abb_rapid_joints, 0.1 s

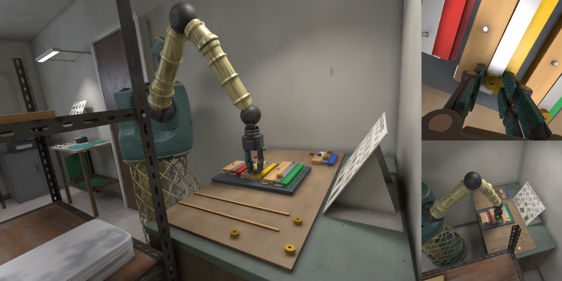R joints 147 28 -16 117 -32 -26 -70, 582 -498 82, 0 0 -100, 93 -36 0, 32. Torso joints 675. Camera 562 -1425 404, -17 97 -19, 98 15 -12
MoveAbsJ [146.9,28.5,-16.2,117.1,-31.9,-25.5,-69.7], vmax, fine, tool0;
g_MoveTo 32.0;
Set_torso [675.2];

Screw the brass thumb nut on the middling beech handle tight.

MoveAbsJ [145.6,24.3,-18.6,117.3,-20.2,-23.2,-53.1], vmax, fine, tool0;
g_MoveTo 0.0;
